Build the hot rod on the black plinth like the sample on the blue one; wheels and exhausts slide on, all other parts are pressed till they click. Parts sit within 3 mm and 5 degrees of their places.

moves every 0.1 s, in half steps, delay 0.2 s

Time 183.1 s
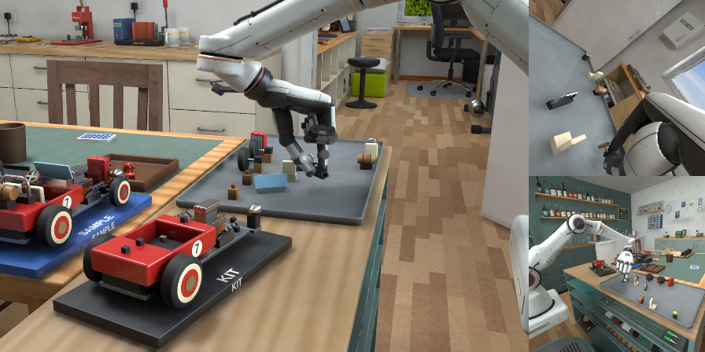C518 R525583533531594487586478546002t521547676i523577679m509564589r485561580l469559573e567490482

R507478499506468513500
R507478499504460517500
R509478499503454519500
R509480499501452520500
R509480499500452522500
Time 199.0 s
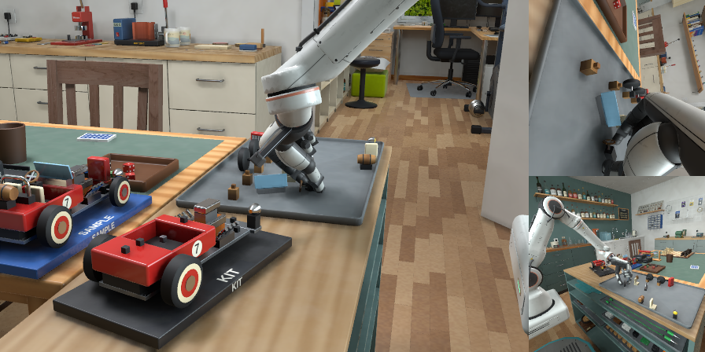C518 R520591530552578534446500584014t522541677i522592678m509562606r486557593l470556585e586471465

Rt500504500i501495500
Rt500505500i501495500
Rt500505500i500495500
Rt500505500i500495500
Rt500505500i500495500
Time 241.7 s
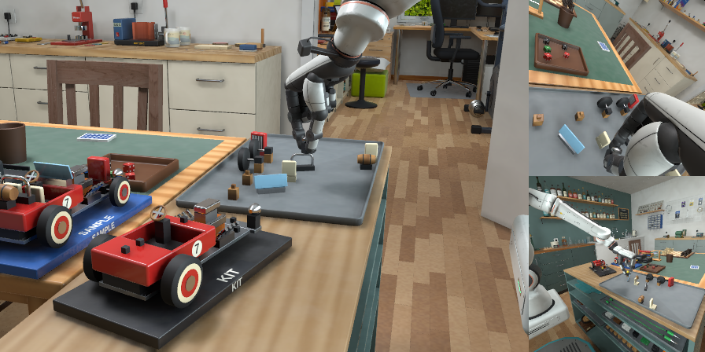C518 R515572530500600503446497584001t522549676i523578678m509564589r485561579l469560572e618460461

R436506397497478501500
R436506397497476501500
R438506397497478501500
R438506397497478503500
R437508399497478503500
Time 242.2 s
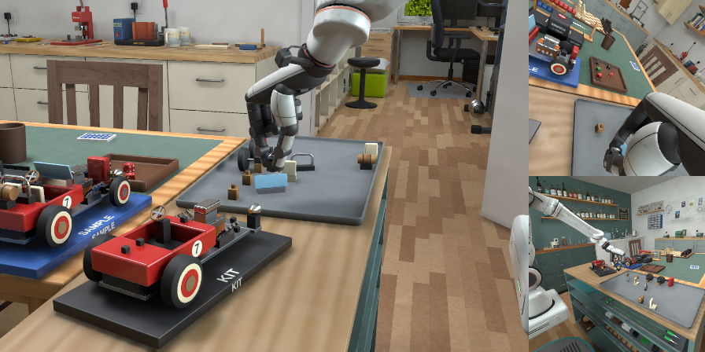C518 R499573505499600503432497573001t522549676i523578678m509564589r485561580l469560572e614460460

R437508399497478501500
R444508409497480501500
R454510426497484503500
R467510448497488503500
R480508468497492501500
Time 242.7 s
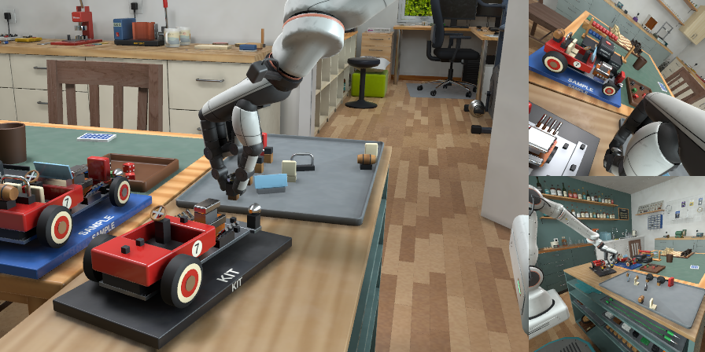C518 R481576476498600502418497557001t522549676i523578678m509564589r485561580l469560572e603463456

R490506483
hold
hold
hold
hold
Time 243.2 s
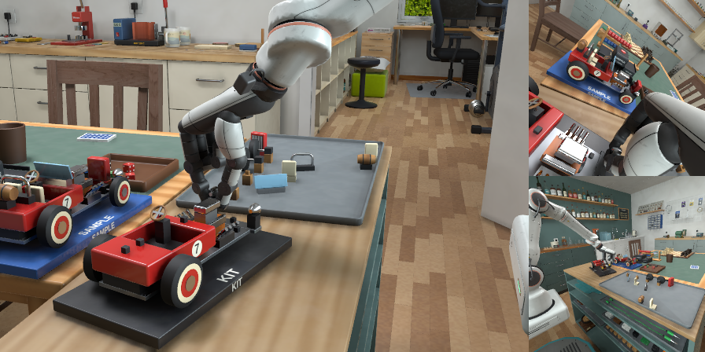C518 R477578469498600501415498553001t522549676i523578678m509564589r485561580l469560572e600464455

hold
R501498503
hold
hold
hold
R504502501499498502500
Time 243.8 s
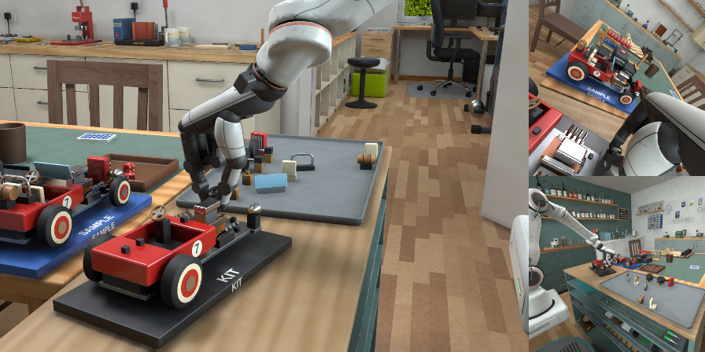C518 R477578470498600501415498553001t522549676i523578678m509564589r485561580l469560572e600464456

R503506503499496502500
R503508503
R502508501
R502508501
R502506501
R502504501
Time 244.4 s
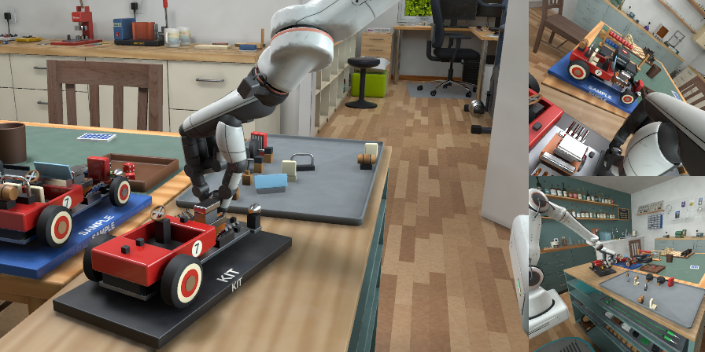C518 R477580470497600500414497552001t522549676i523578678m509564589r485561580l469560572e599464456

hold
hold
hold
R502500501
R502504501
R502510501
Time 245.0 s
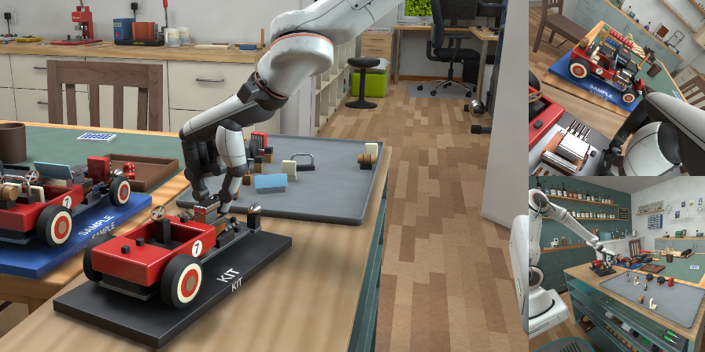C518 R477581470497600500414497552001t522549676i523578678m509564589r485561580l469560572e599464456

R502516501
R502524501
R504532501
R504536501t503536486i507464483
R504538501499500497500
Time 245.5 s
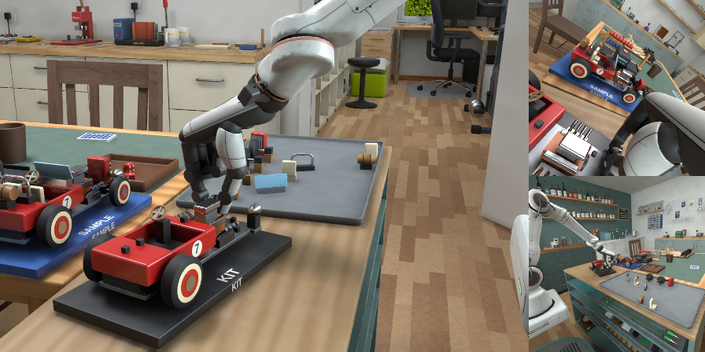C518 R477582470496600500414496551001t522548676i523577678m509564589r485561580l469560572e598464456

hold
hold
R507538505
hold
hold
R509526506
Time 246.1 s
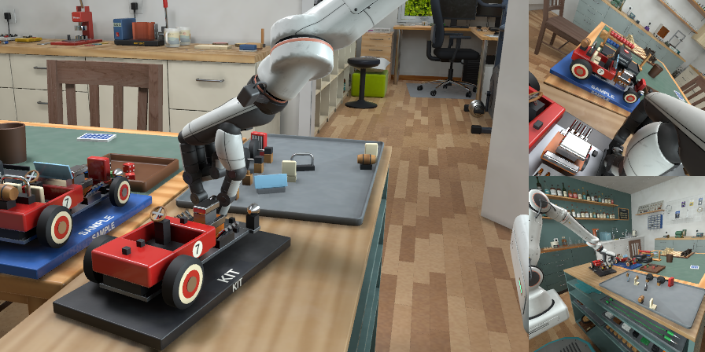C518 R476582469496600499414497551001t522549676i523577678m510564589r485561580l469560572e597465456

R509514506
R507504505
R507496505
R507494505
R506492507
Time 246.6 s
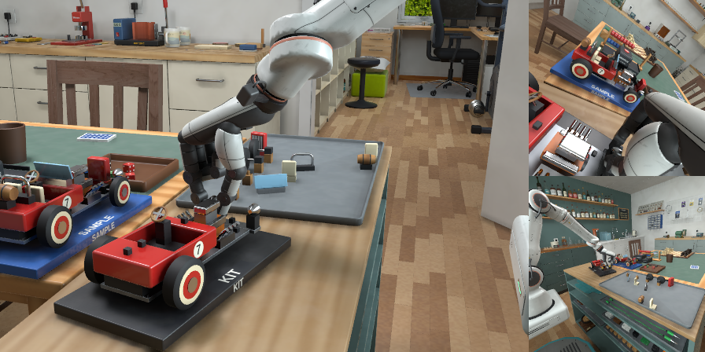C518 R477582469497600500414497551001t522548676i523578678m510564589r485561580l469560572e598465456

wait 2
Rt503531488i506469485
Rt501513496i502486495
Rt500499500i500501500
Rt500499500
Rt500499500i500502500
Rt499499500i500502500
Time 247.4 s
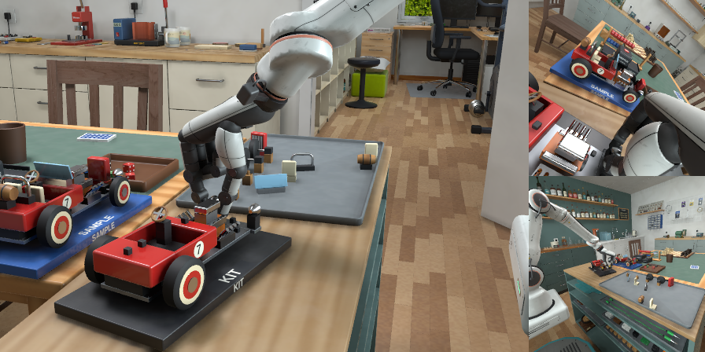C518 R477582470497600500414498551004t523546677i523579679m510564589r485561580l469560572e599464456

Rt499496500i499504500m500500501r500500501l500500501
Rt499493499i499510499m500500503r500500504l500499502
Rt499496500i499508500m500498510r500498505l501497507
Rt499500500i499505500m499499507r500497509l502497509
Rt500503500m499497507r500498507l501499505
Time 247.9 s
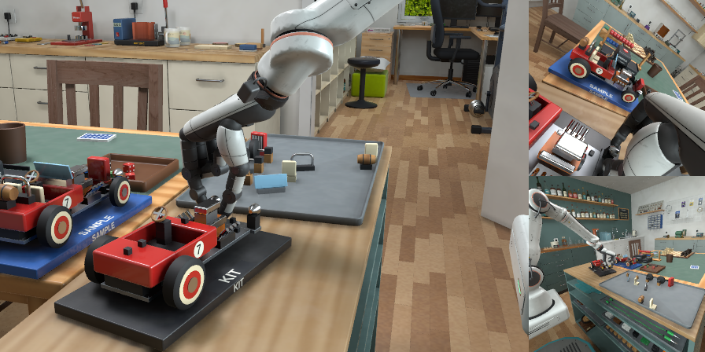C518 R477581470497600500414498551014t522540676i522588678m510563593r485560583l468558575e599464456

Rt500503500m500498505r500501505l500500504
Rm500499505r500500503l500500502
Rr500500503
R502496501m500501502l501499502
R503486499m500501502r500499502
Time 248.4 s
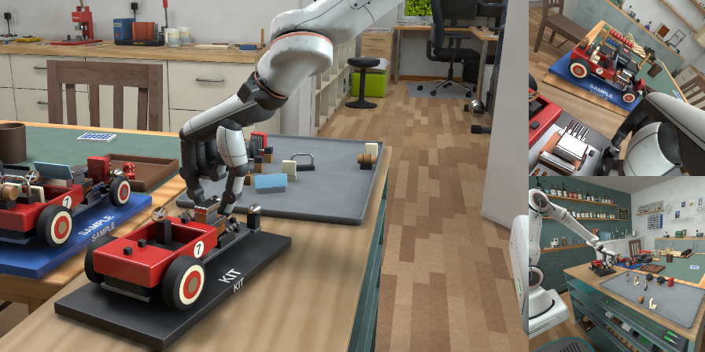C518 R477581470497600500414498551010t522543676i522590679m509560602r486558591l469557582e599464456

R503472499t500499500i500501499m500501502
R502456501t500493500i500507499m499501502
R501444503
R500450511500498500500
R497468525500494500500
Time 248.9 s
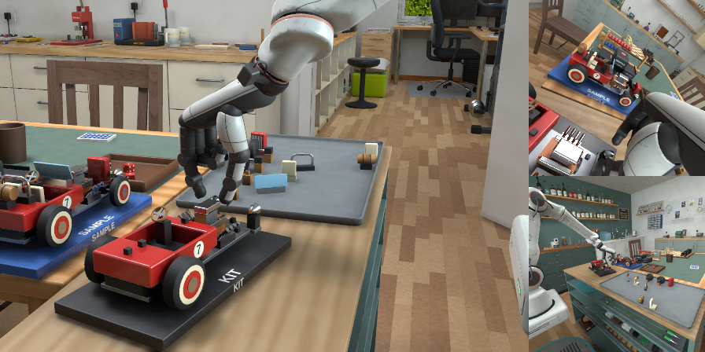C518 R477572470497600500414497552019t521538677i522594677m509562605r486557594l469556584e603463456

R492484553501488498500
R486492576501482498500
R482496592499480497500
R483498597501478498500
R483500590500478500500
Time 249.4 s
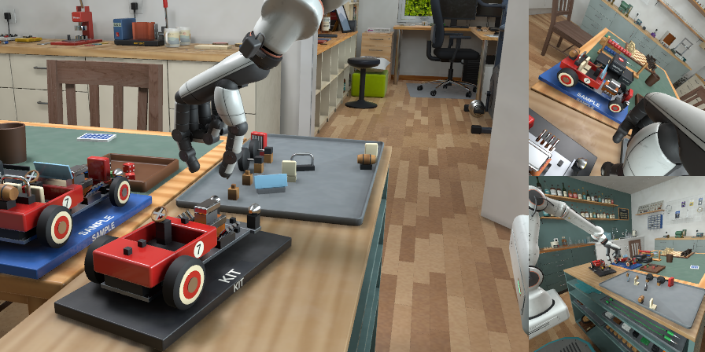C518 R475568483499600500409499542021t521536676i522596678m509562605r486557594l469556584e603463459

R486500583500482500500
R488502566502486501500
R494504543502490501500
R498502525502494501500
R500500511
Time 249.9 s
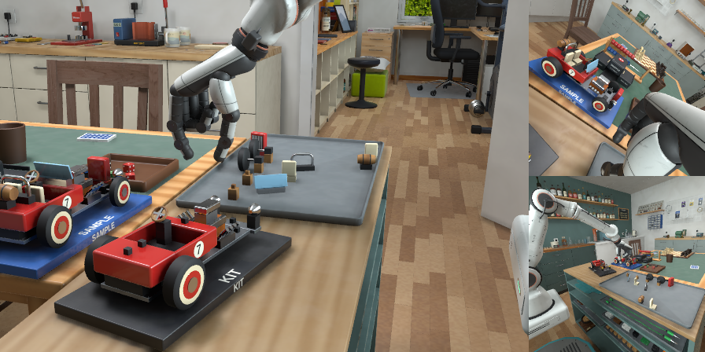C518 R470569504500600500403500526021t521536676i522596678m509562605r486557594l469556584e595467467

hold
hold
hold
hold
hold
R503498499
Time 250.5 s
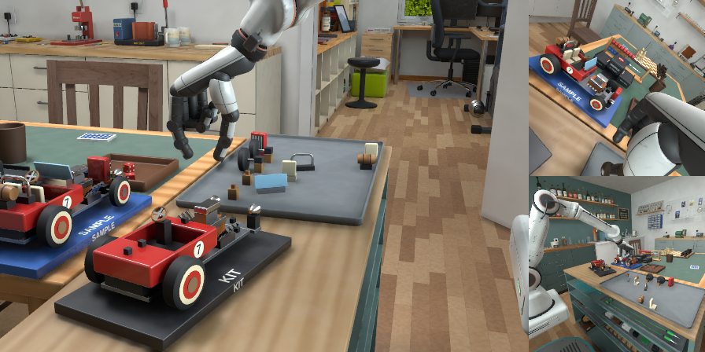C518 R470569506500600501403500525021t521536676i522596678m509562605r486557594l469556584e594467469

hold
R503498499
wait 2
B500498500
B500492500
R502498501 B501481500
B502470500
B502459500
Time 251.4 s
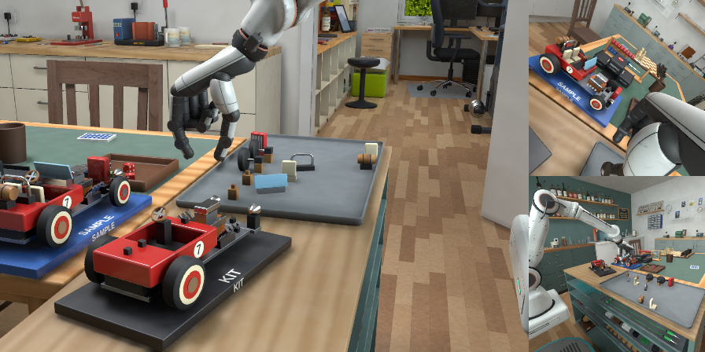C518 R470569507500600501403500525021t521536676i522596678m509562605r486557594l469556584e594467470

B502451500
B502445501
B503439501
B503435500
B503434500
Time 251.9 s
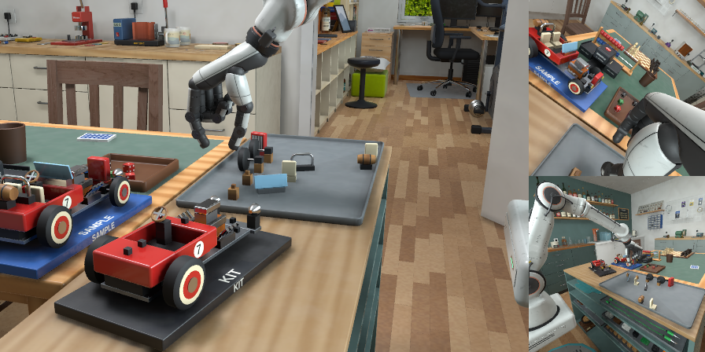C518 R477569532500600501403500525021t521536676i522596678m509562605r486557594l469556584e602467499

B503435500
B503439500
B503443500
B502449501
B502456501
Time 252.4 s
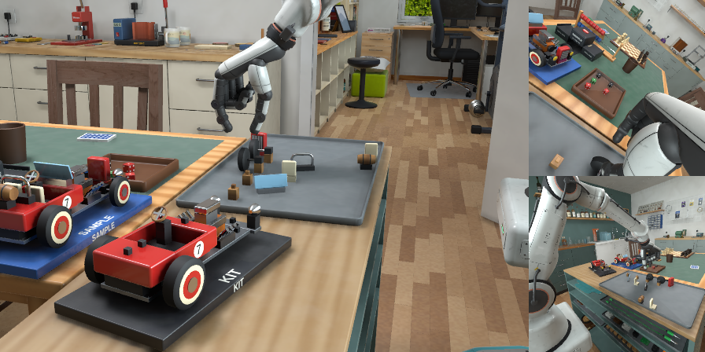C518 R486569567500600501403500525021t521536676i522596678m509562605r486557594l469556584e611467532

B502465500
B501475500
B501486500
hold
hold
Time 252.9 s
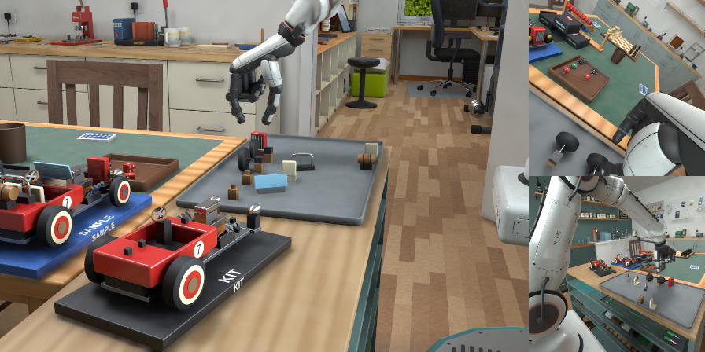C518 R491569585500600500403500524021t521536676i522596678m509562605r486557594l469556584e615467548

hold
hold
hold
R500510500
R496522499499502502500
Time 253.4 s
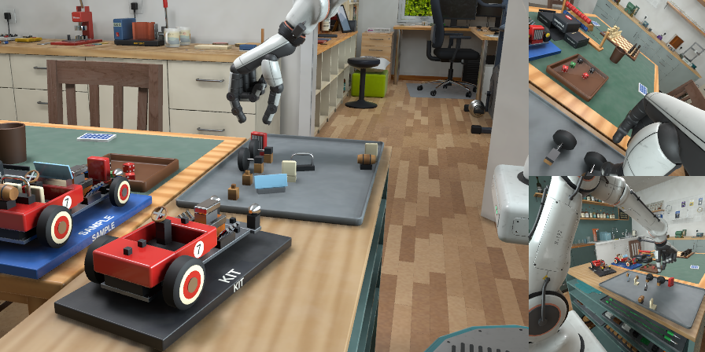C518 R491569586500600501403500524021t521536676i522596678m509562605r486557594l469556584e616467549

R498530499
R500528500
R503530499500500500500
R503532499
R502526501
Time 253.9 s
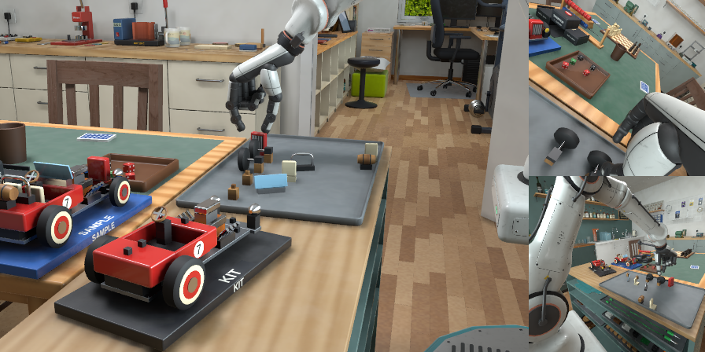C518 R491576586500600500403499525021t521536676i522596678m509562605r486557594l469556584e613469550

R502518501
R502512501
R502508501
hold
hold
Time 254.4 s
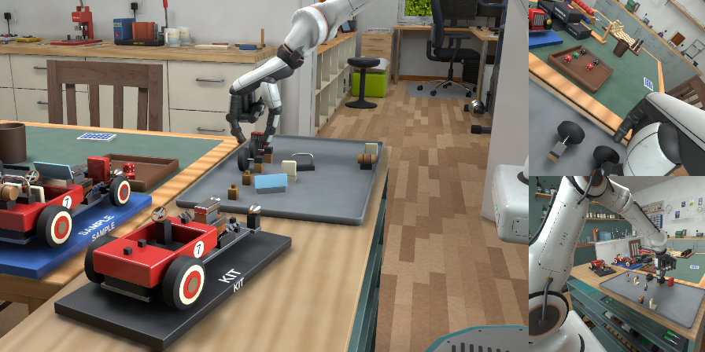C518 R491582586500600500403500525021t521536676i522596678m509562605r486557594l469556584e611470550

Rt500503500i499500500
Rt500505500i499497500
hold
Rt500504500i500497500
Rt500504500i500496500
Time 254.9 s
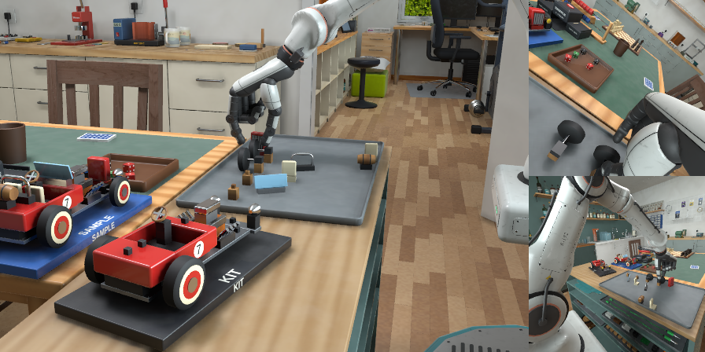C518 R491582586500600500403500525019t522539676i522596678m509562605r486557594l469556584e611470550

Rt500504500
Rt500504500i501496500
Rt500504500i501496500
Rt500504500i501496500
Rt499504500i500496500
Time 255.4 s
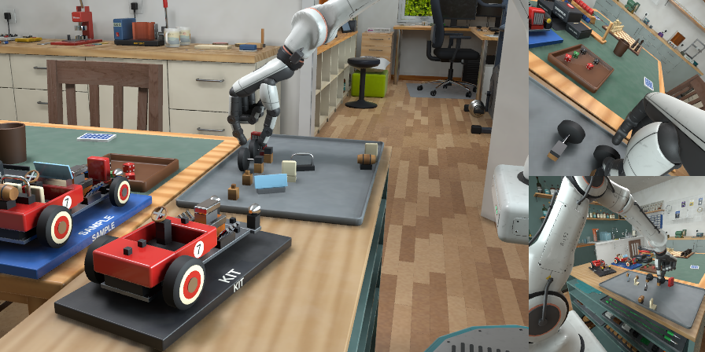C518 R491582586500600500403500525009t522545677i522591678m509561605r486557594l469556584e611470550

Rt499499500i500496500
Ri500496500
Ri500496500
Ri500496500
Ri500496500
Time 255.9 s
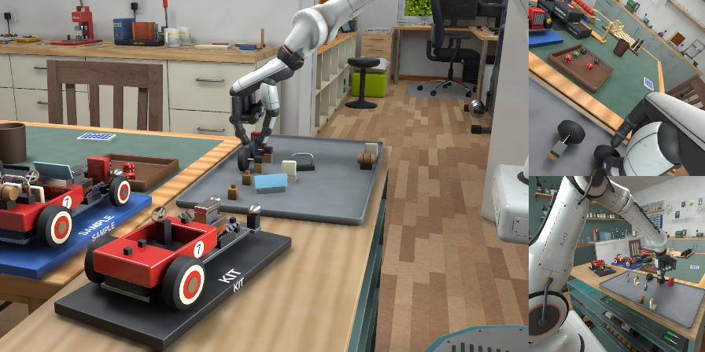C518 R491582586500600500403500525006t521546677i523584678m508562605r486557594l469556584e611470550

Ri500496500
hold
Rt501506499i500496499m500500499r500500499
R503498499t501511497i501491497m501500496r500500496l501501497
Rt502515496i502487495m501500495l501501496
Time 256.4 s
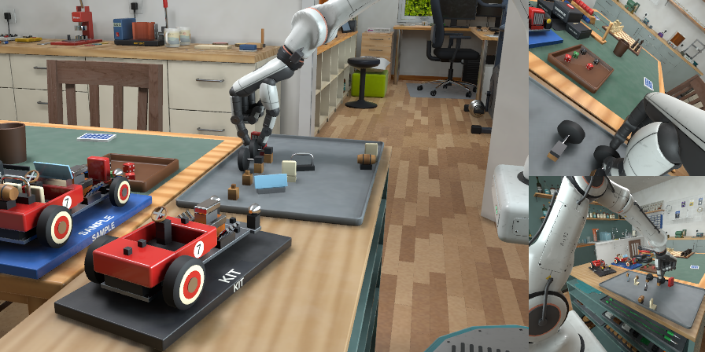C518 R491582586500600500403500525004t521546677i523580678m508562605r486557594l469556584e611470550

Rt501514496m500500495r500500496
R502494501t501514496i502487495m500500495r500500496l501501497
R502488501m500500496r500501496l501501497
R502480501m500500496r500501496l501501497
R502474501m500500496r500501496l500501497
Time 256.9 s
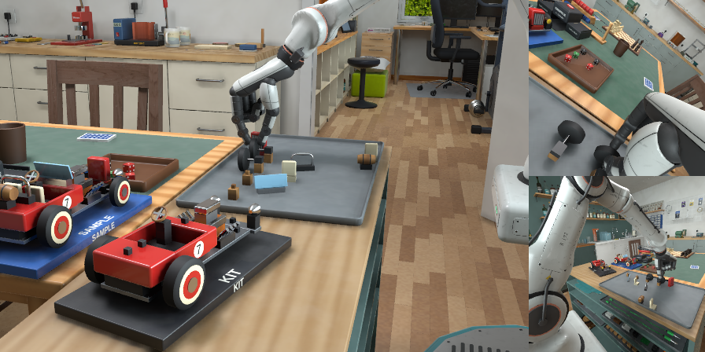C518 R491582586500600500403500525002t521547676i523579678m509562598r486557588l470557579e611470550

R500468500
R503468499m500500496r500501496l500501497
R503480499
Rm500501496r500501497l500501497
hold
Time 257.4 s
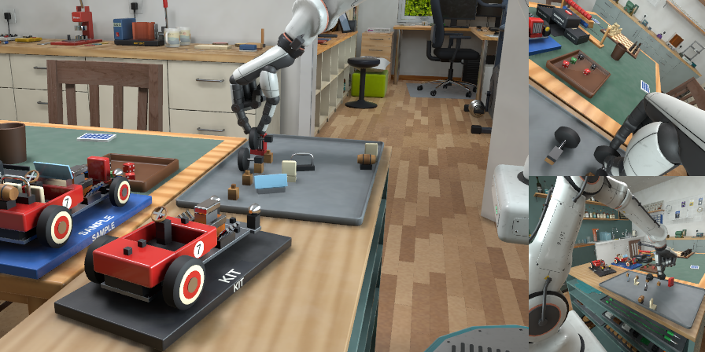C518 R491575585499600500403499525002t521547676i523579678m509562593r486559582l469559574e613468549

Rm500501498r499502498
R502494501
R502484501
R501472498
R498460488
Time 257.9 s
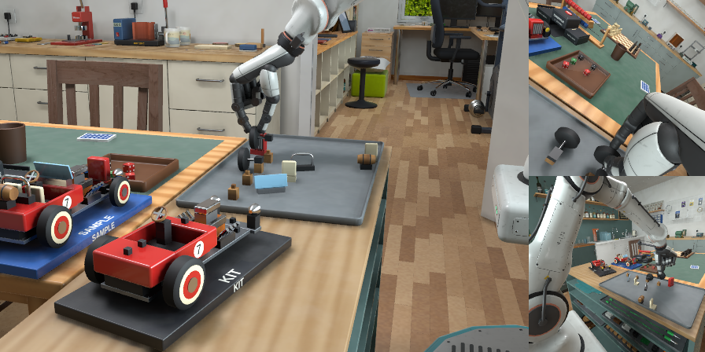C518 R491574585500600500403500525003t521547676i523579678m509564589r486560579l469560572e614468549

R498456473500502500500
R492458449500504500500
R487464426500506500500
R483474403501506498500
R483486392501506498500
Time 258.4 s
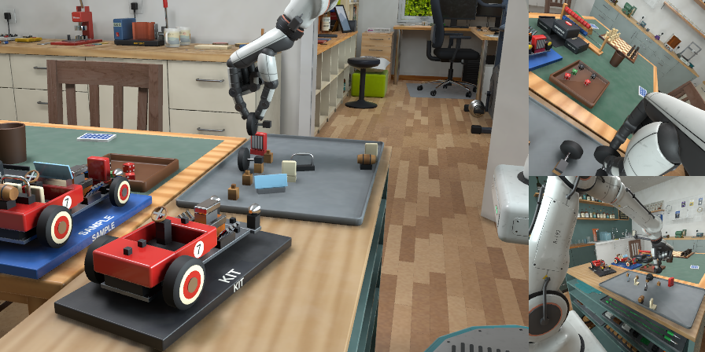C518 R489564577499600500404499527003t521548676i523579678m509564589r486561579l469560572e617466546

R482494389500506500500
R481494391499508502500
R481494387498508499500
R481496387498506499500
R482498389500506500500
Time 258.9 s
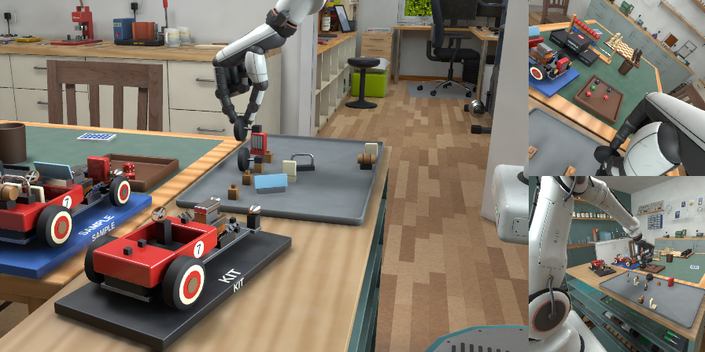C518 R483561544500600501406500535003t521548676i523579678m509564589r486561579l469560572e615466536

R482496389499506502500
R481496391497506501500
R481498391498506499500
R482500389500506500500
R483500392500506500500
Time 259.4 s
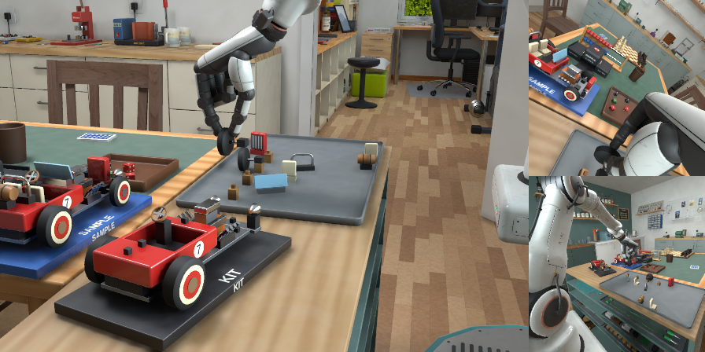C518 R477561514500600500409500541003t521547676i523579678m509564589r486561579l469560572e608471526

R483500392499506502500
R482502389497508501500
R481504391498508499500
R482504396500506500500
R487504415499504502500
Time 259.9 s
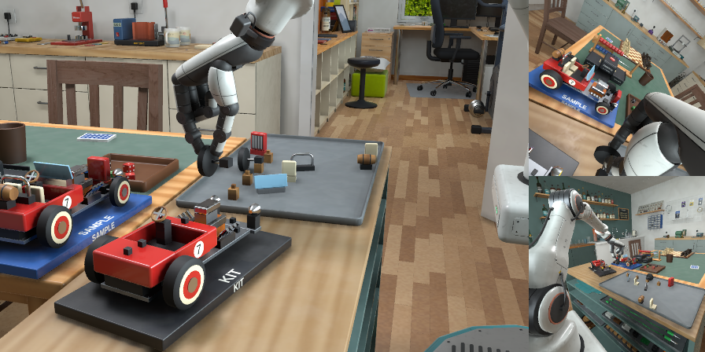C518 R471562483500600501412500547003t521548676i523579678m509564589r486561579l469560572e597481512

R491508432
R492524456499502502500
R495542474
R499546491
R503536499498500499500
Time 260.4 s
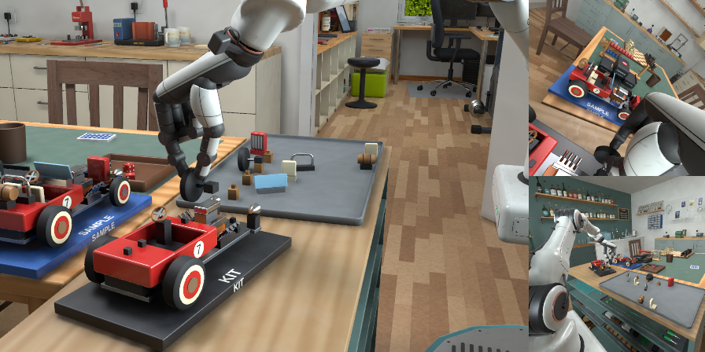C518 R468568466500600501413499550003t521548676i523579678m509564589r486561579l469560572e591492502

R502522501
R502512501
R504506501
hold
hold
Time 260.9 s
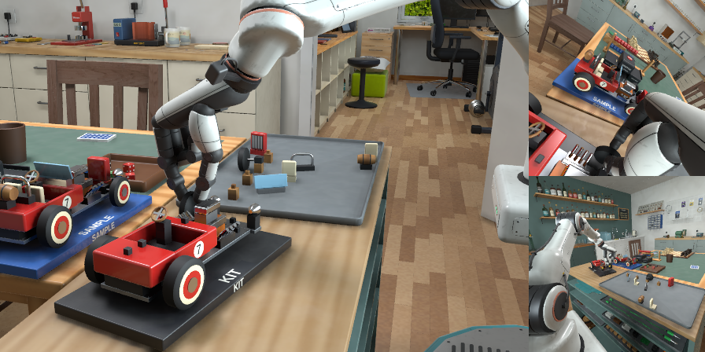C518 R468575466500600501413500550003t521548676i523579678m509564589r486561579l469560572e590493502

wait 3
R501496503
hold
Rt503515496i502488496
hold
hold
R501500496501500503500
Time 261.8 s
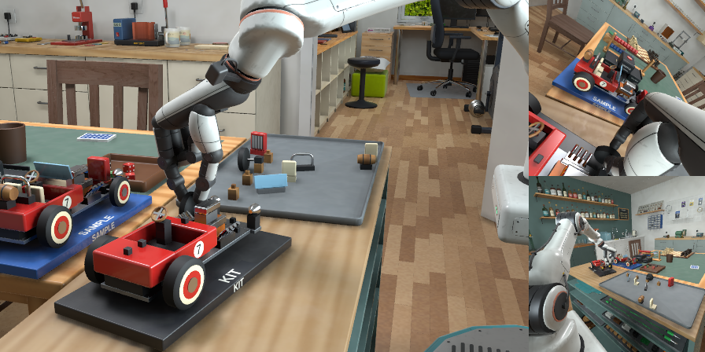C518 R468575466500600500413500550002t521548676i523580678m509564589r486561579l469560572e590493502

R500504494
R501508496501500503500
R500508500
R502506501
R502506501
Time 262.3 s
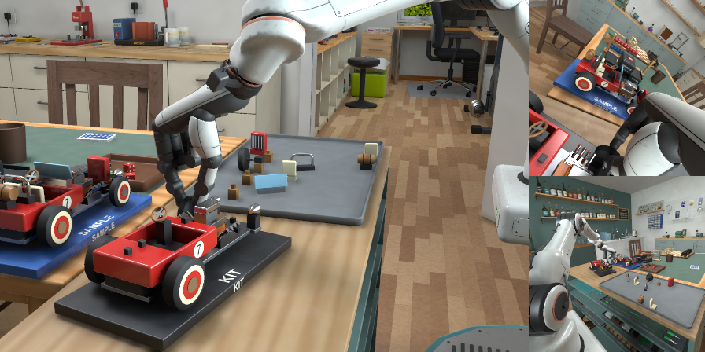C518 R468577465498600501413498550002t521548676i523580678m509564589r486561579l469560572e589494501

R504506501
R504506501
hold
hold
Rt501507498i501493498
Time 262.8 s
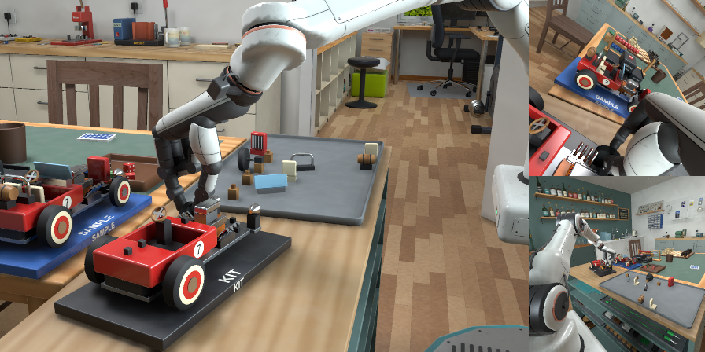C518 R468579465498600501413498550003t521547676i523581678m509564589r486561579l469560572e589494501

Rt500499500i500499500
Ri500501500
Rt500499500i500502500
Rt500498500
Rt500497500i499503500
Rt501494500i499508500m500498504r500500504l501498504
Rt501497500m500496506r500498505l500498504
Rm500500508r500497510l501497508
Rm500500505l500499505
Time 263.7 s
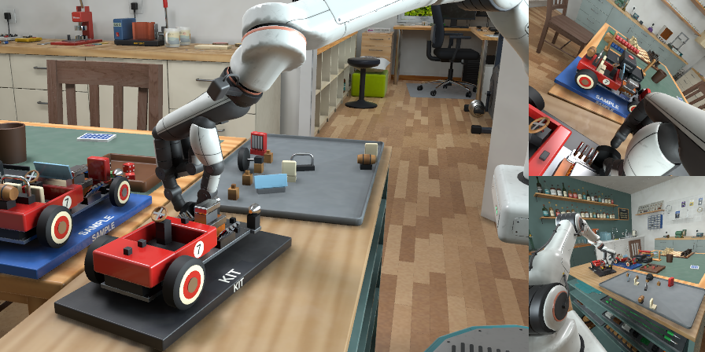C518 R468579465498600501413498550010t521543676i522587678m509562592r486560582l469558574e589494501

Rm500500504r500500505l500500504
Rm499500503r500500503l501500502
R502490501m499500503r500500503l501500502
R502476501t500500501m500500503l501500502
R502462501t500494500i499505499m500500503r500500502l500500502
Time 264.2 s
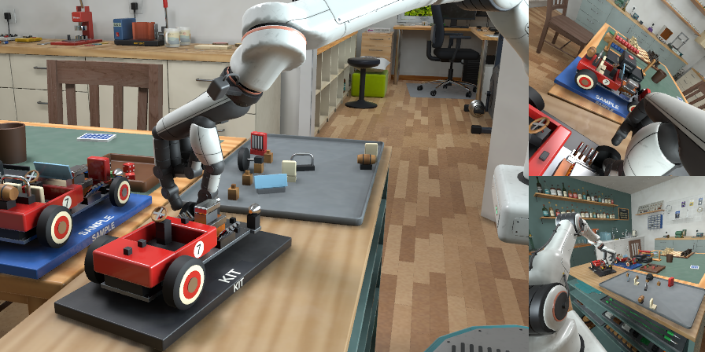C518 R468579465498600501413498550012t521542676i522591678m509561600r486558592l469557582e589494501

R504456501i499506500m500500503
R505460509500502500500m500500503l501499501
R505466519500506500500m500501503l501499501
R510474541500512500500i500501500
R514482566500522500500
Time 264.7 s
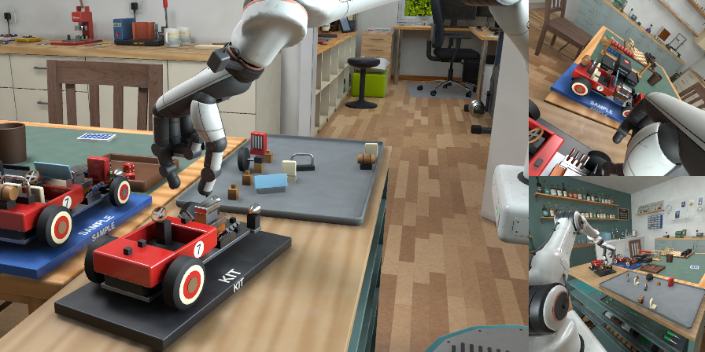C518 R468569467498600501415498552021t521537676i521596678m509561605r486557594l470556584e591491502

R520488590500528500500
R521492608501534498500
R525494616501538498500
R525496616501538498500
R524496617501538498500
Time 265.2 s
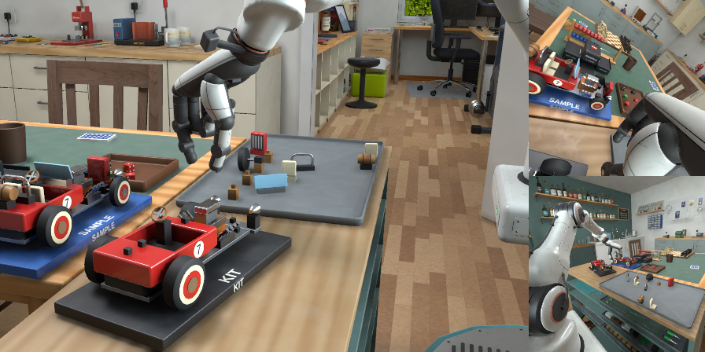C518 R473566491498600501432498573022t521536676i522597678m509562606r486557594l470556584e594484511

R525496620501538498500
R525498616501538498500
R524498617503538499500
R524502617503538499500
R524502617503538499500
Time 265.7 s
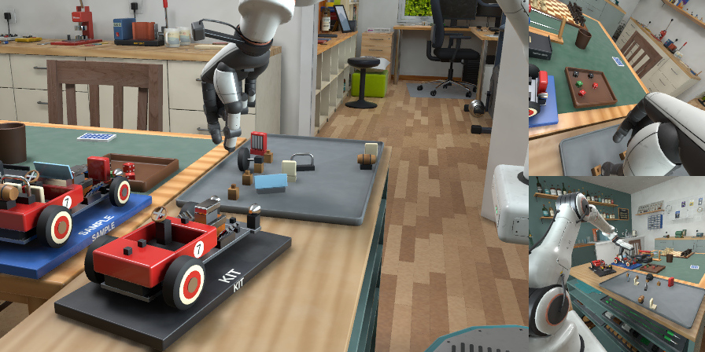C518 R479566523499600500462499592022t521536676i522597678m509562606r486557594l470556584e596480520

R524502617501538498500
R526502618501538498500
R525504616503538499500
R524504617503538499500
R522506617501538498500
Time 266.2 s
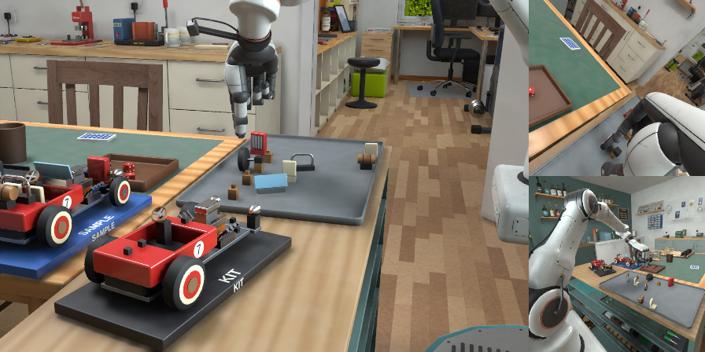C518 R486567555499600500497500600022t521536676i522597678m509562606r486557594l470556584e593480530

R524506617500538500500
R523506615502538501500
R524506613503536499500
R520508601501532498500
R518510585500528500500
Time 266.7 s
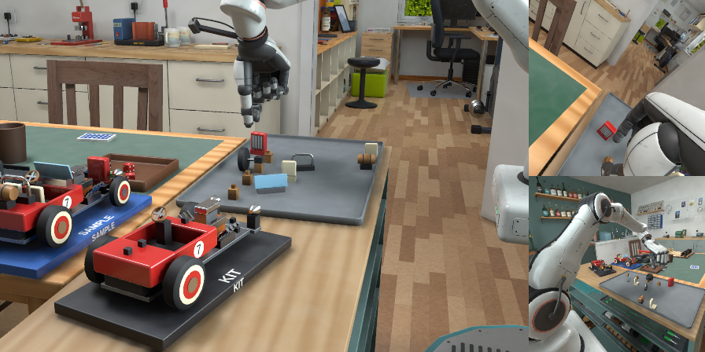C518 R492569586499600500532500595022t521536676i522597678m509562606r486557594l470556584e588486542

R513510559502520501500
R508508538503512499500
R507504520
R503502508502502501500
hold
